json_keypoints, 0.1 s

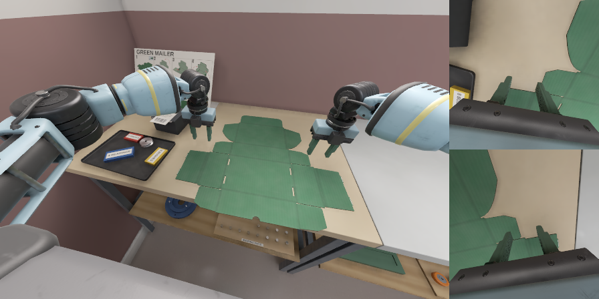R 638 -237 48, 0 1 -100, -1 -100 -1, 50. L 636 200 47, 0 0 -100, 2 -100 0, 50. Base. Head 12 45. Camera 204 17 435, 69 15 -71, 21 -98 0
{"right": {"points": [638.3, -238.0, 167.8, 638.5, -201.9, 48.2, 638.2, -272.0, 47.6]}, "left": {"points": [636.1, 200.1, 167.0, 636.8, 165.3, 46.9, 635.6, 235.5, 47.1]}, "base": [0.0, 0.0, 0.000], "head": [0.208, 0.785]}

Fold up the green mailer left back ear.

{"right": {"points": [638.6, -234.8, 144.8, 638.9, -198.7, 25.1, 638.5, -268.9, 24.6]}, "left": {"points": [635.5, 198.0, 140.0, 636.2, 163.1, 19.9, 635.0, 233.3, 20.1]}}
